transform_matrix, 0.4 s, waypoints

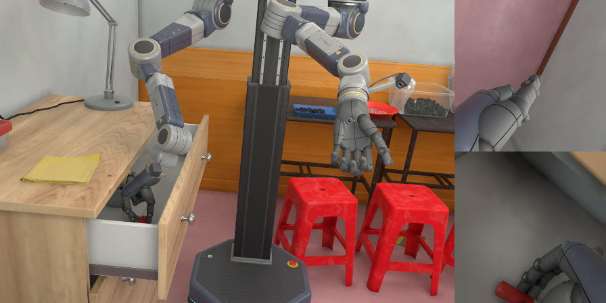R 544 -325 785, 2 15 -99, -3 -99 -15, 14, tips 15 28 125, 24 56 126, 6 58 125, -10 43 56, -22 42 51. L 749 134 1106, 94 -33 2, -12 -27 96, 0, tips 65 -96 79, 23 -80 105, 5 -84 111, -13 -78 106, -32 -69 91. Camera 1514 -71 1371, -93 -4 -36, -7 100 6
right matrix: 0.999 -0.030 0.021 0.544 -0.033 -0.988 0.153 -0.325 0.016 -0.154 -0.988 0.785; gripper: 0.014; thumb: 0.015 0.028 0.125; index: 0.024 0.056 0.126; middle: 0.006 0.058 0.125; ring: -0.010 0.043 0.056; little: -0.022 0.042 0.051
left matrix: 0.313 -0.120 0.942 0.749 0.903 -0.270 -0.335 0.134 0.294 0.955 0.024 1.106; gripper: 0.000; thumb: 0.065 -0.096 0.079; index: 0.023 -0.080 0.105; middle: 0.005 -0.084 0.111; ring: -0.013 -0.078 0.106; little: -0.032 -0.069 0.091

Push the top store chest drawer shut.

right matrix: 0.999 -0.031 0.020 0.544 -0.033 -0.987 0.155 -0.325 0.015 -0.155 -0.988 0.785; gripper: 0.031; thumb: 0.016 0.021 0.124; index: 0.025 0.071 0.125; middle: 0.006 0.069 0.125; ring: -0.010 0.041 0.059; little: -0.021 0.040 0.053
left thumb: 0.064 -0.096 0.079; ring: -0.013 -0.077 0.105
